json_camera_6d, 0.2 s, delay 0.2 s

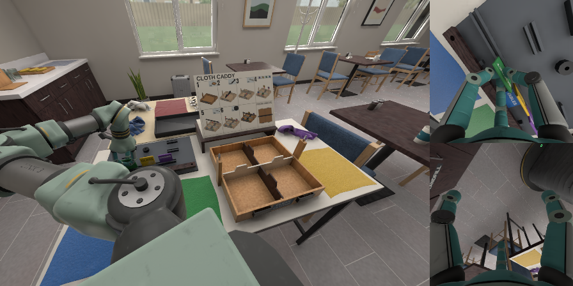R 481 402 -6, 0 77 64, -53 -55 65, 142, tips 0 -82 147, 71 41 147, -71 41 147. L -388 87 643, -20 79 58, -28 -62 73, 0, tips 0 11 147, 5 -4 146, -5 -5 146. Base. Head 58 40. Camera 545, 0 -77 -64
{"right": {"position": [0.481, 0.402, -0.006], "rotation": [-0.848, 0.340, -0.406, -0.530, -0.547, 0.648], "gripper": 0.142, "thumb": [0.000, -0.082, 0.147], "index": [0.071, 0.041, 0.147], "middle": [-0.071, 0.041, 0.147]}, "left": {"position": [-0.388, 0.087, 0.643], "rotation": [-0.937, 0.018, -0.348, -0.284, -0.617, 0.734], "gripper": 0.000, "thumb": [0.000, 0.011, 0.147], "index": [0.005, -0.004, 0.146], "middle": [-0.005, -0.005, 0.146]}, "base": [0.000, 0.000, 0.000], "head": [1.012, 0.699]}

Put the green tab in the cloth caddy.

{"right": {"position": [0.481, 0.402, -0.006], "rotation": [-0.848, 0.341, -0.406, -0.530, -0.547, 0.648], "gripper": 0.142, "thumb": [0.000, -0.082, 0.147], "index": [0.071, 0.041, 0.147], "middle": [-0.071, 0.041, 0.147]}, "left": {"position": [-0.384, 0.059, 0.620], "rotation": [-0.937, 0.018, -0.349, -0.285, -0.617, 0.733], "gripper": 0.019, "thumb": [0.000, -0.011, 0.133], "index": [-0.018, 0.011, 0.127], "middle": [0.018, 0.010, 0.126]}, "base": [0.000, 0.000, 0.000], "head": [1.012, 0.699]}
